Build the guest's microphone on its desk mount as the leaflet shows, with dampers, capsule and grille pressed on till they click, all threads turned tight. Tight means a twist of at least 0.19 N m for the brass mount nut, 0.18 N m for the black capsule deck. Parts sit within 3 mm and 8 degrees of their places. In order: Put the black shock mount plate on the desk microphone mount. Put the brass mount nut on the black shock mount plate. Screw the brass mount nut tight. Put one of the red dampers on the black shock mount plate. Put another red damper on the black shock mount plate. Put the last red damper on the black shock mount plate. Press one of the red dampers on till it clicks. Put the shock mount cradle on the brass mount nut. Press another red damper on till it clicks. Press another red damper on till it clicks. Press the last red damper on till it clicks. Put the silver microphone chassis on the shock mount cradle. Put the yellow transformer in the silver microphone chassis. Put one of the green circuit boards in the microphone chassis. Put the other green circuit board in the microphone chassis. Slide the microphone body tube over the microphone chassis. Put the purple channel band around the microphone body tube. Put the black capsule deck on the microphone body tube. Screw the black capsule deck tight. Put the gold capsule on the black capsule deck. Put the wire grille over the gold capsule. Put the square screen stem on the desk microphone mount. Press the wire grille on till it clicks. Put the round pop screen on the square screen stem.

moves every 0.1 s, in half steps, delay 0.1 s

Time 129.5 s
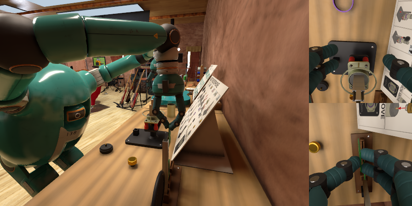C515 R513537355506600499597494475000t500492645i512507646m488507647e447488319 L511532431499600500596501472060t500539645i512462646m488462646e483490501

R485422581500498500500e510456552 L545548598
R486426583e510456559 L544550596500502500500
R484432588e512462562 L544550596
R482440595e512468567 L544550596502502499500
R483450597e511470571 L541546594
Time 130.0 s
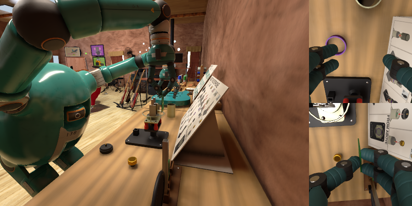C515 R509518378506600499597494476000t500492645i512507646m488507647e449478335 L522545458499600500595501470060t500539645i512462646m488462646e478497517

R482470593 L534538577499502498500
R484492583 L525528557
R490524552 L515516530
R498546520
R501538502
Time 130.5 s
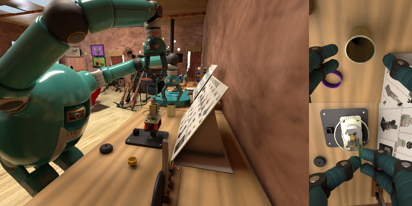C515 R504514398506600498597494476000t500492645i512507646m488507647e452475345 L529553473500600499595500469060t500539645i512462646m488462646e474500523

R499514498
hold
hold
R497506499500498500500
R496512500
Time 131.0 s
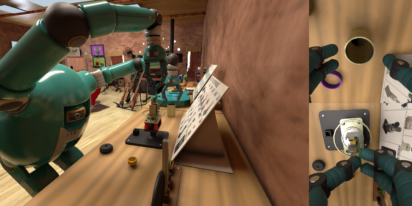C515 R504519398506600499597494476000t500492645i512507646m488507647e453478344 L529553473500600499595500469060t500539645i512462646m488462646e474500523

R496514500501498502500
R498516501
R500520500
R500528500e499502494
R500534500e501506493
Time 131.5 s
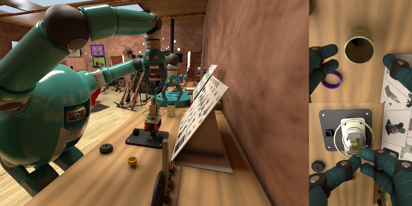C515 R504524398505600499597495477000t500492645i512507646m488507647e453479342 L529553473500600499595500469060t500539645i512462646m488462646e474500523

R500534500
R500538500
R500534500
R500522500
hold
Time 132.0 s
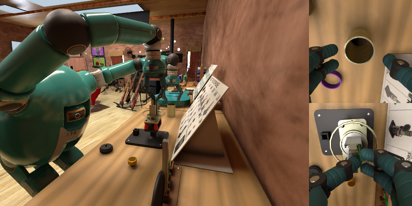C515 R504532398505600499597495477000t500492645i512507646m488507647e454482340 L529553473500600499595500469060t500539645i512462646m488462646e474500523

R500500500
hold
Rt500506497i500496499m500495498
Rt500502499i500499499m500498499
Rt500499500i500501500m500501500
Rt500498500i500502500m500502500
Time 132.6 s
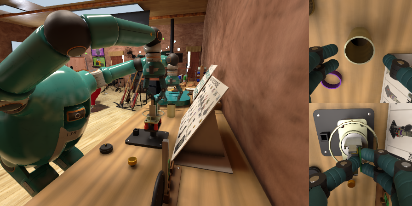C515 R504533398505600499597495477000t500492645i512508647m488507647e454483340 L529553473500600499595500469060t500539645i512462646m488462646e474500523

Rt500497500i500503500m500503500
hold
Ri500501500m500502500
Rt500499500
R500496500
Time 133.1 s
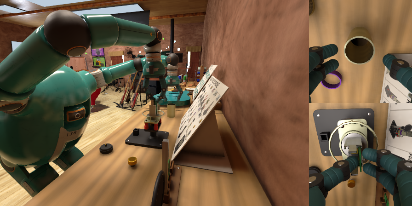C515 R504533398505600499597495477005t500489645i512511647m488511647e454483340 L529553473500600499595500469060t500539645i512462646m488462646e474500523

R501474497
R502452490t500496500i500504500m500504500
R502448464
R505460437t500496500i500504500
R510482413e476494449
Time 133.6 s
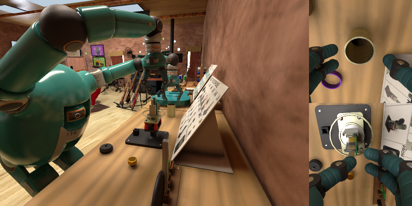C515 R505523391505600499597495477012t500485646i512514647m488514647e452480337 L529553473500600499595500469060t500539645i512462646m488462646e474500523

R513502399500502500500
R512524397
R511542399
R510552402
R509556405497502499500e479528446
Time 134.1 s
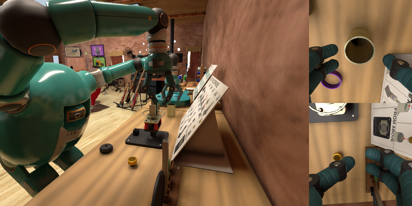C515 R508530364505600500597495476014t500484646i512515647m488515647e446485320 L529553473500600499595500469060t500539645i512462646m488462646e474500523

R509558406e477526451
R510556408e478530455
R510556408e481530460
R510554413500502500500
R507544427
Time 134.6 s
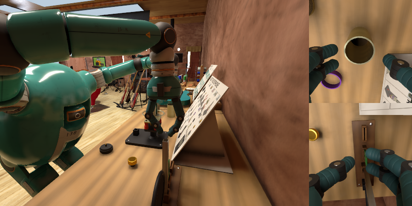C515 R511546339505600499597494475014t500484646i512515647m488515647e441493308 L529553473500600499595500469060t500539645i512462646m488462646e474500523

R505530447
R503516472
hold
hold
hold
hold
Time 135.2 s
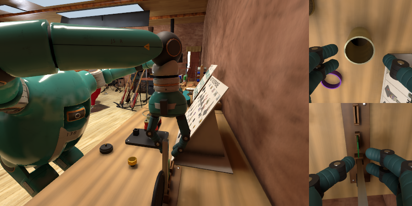C515 R512550332506600498596494474014t500484646i512515647m488515647e439496306 L529553473500600499595500469060t500539645i512462646m488462646e474500523

hold
R501500502
hold
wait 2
R498522501
R498544501
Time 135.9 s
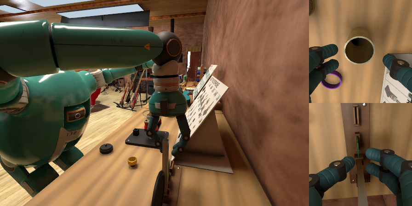C515 R512550332506600498596494474014t500484646i512515647m488515647e439495306 L529553473500600499595500469060t500539645i512462646m488462646e474500523

R498550501
R498540501t500504500i500495500m500495500
R500524500t500505500
R500512500t500505500i500495500m500494500
Rt500505500i500494500m500494500
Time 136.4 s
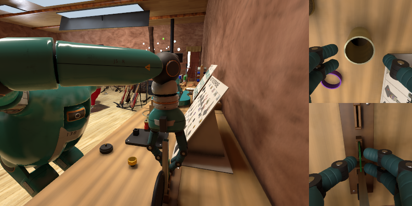C515 R512560332506600498596494474006t500488646i512511647m488510647e440500304 L529553473500600499595500469060t500539645i512462646m488462646e474500523

Rt500505500i500494500m500494500
Rt500505500i500494500
Rt500501499i500499499m500498499
Rt500504498i500497498m500496498
R500496500t500508496i500495497m500494497
R500480500t500509496i500494497m500493497e500486504
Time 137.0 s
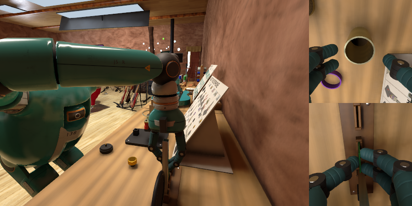C515 R512560332506600498596494474000t500491646i512507647m488507647e440500304 L529553473500600499595500469060t500539645i512462646m488462646e474500523

R500460500t500509496i500493497m500493497e498480505
R500450504500496500500e496478506
R500450509500488500500e500478509
R496448521499470503500
R494446535497450503500
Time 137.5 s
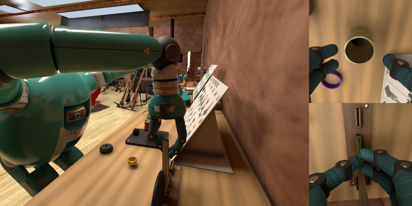C515 R512549334506600499598494481000t500492645i512507646m488506647e439494307 L529553473500600499595500469060t500539645i512462646m488462646e474500523

R491442554497428503500
R488440568498410505500
R488440573498402505500e520476535
R488440573498400505500e519474538
R488442573500400504500e522478541
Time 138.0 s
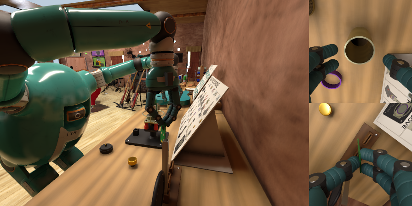C515 R509535348503600499589497545000t500492645i512506646m488506647e443490312 L529553473500600499595500469060t500539645i512462646m488462646e474500523

R486446574500400504500e522482541
R488452573500400504500e521484543
R488454573502400504500e522486545
R488460573502398504500e521486548
R488462573502398504500e513476551
